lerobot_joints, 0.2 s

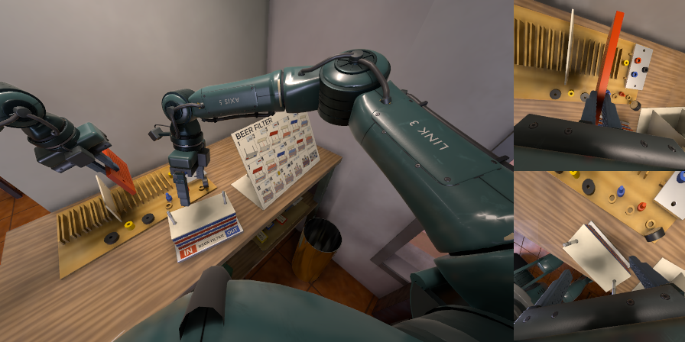R joints 106 0 -108 72 -59 74 -10, 455 82 163, -13 13 -98, 96 -25 -16, 104. L joints 94 60 -85 98 -94 80 68, 532 294 201, 31 -10 -95, 44 -87 24, 11. Torso joints 418. Base. Camera 111 -18 503, 73 -16 -67, -21 -98 0
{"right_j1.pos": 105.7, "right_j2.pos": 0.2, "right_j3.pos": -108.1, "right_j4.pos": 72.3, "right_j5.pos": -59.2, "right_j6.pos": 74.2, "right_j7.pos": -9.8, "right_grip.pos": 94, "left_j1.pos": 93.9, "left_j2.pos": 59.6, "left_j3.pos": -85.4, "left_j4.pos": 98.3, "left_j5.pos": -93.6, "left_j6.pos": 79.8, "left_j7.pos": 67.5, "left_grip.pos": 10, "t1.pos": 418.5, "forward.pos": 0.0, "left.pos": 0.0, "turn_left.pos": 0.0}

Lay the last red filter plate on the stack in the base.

{"right_j1.pos": 105.7, "right_j2.pos": 1.3, "right_j3.pos": -107.0, "right_j4.pos": 70.1, "right_j5.pos": -56.1, "right_j6.pos": 74.4, "right_j7.pos": -4.0, "right_grip.pos": 94, "left_j1.pos": 93.1, "left_j2.pos": 62.4, "left_j3.pos": -84.5, "left_j4.pos": 102.7, "left_j5.pos": -90.1, "left_j6.pos": 73.7, "left_j7.pos": 68.1, "left_grip.pos": 6, "t1.pos": 418.7, "forward.pos": 0.0, "left.pos": 0.0, "turn_left.pos": 0.0}
